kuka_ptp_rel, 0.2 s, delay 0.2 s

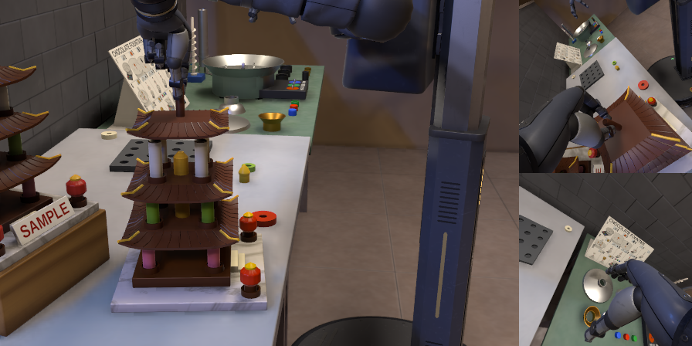R joints 95 84 -74 131 -102 79 -135, 438 -319 316, 0 0 -100, 100 5 0, 96, tips 15 -12 123, 21 106 124, 4 106 125, -13 107 122, -28 104 102. L joints 77 113 -66 90 133 -101 -86, 259 560 316, 0 0 -100, -30 95 0, 1, tips 16 -35 124, 17 -58 126, 6 -45 63, -10 -43 56, -22 -41 51. Torso joints 675. Base. Camera -232 1452 540, 35 -87 -34, -93 -37 0

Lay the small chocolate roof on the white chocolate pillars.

L: GRIP(0.6)
